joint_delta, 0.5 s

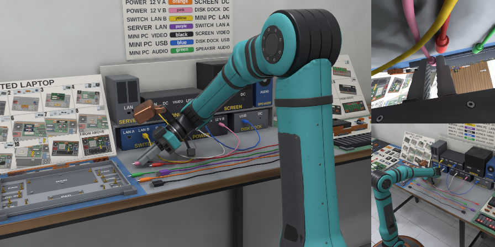R joints 4 2 117 60 73 -115, 648 141 24, 7 83 -56, -100 9 0, 11. Camera -426 499 415, 88 -42 -24, -44 -90 -4

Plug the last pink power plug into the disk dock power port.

R532439470484532591489
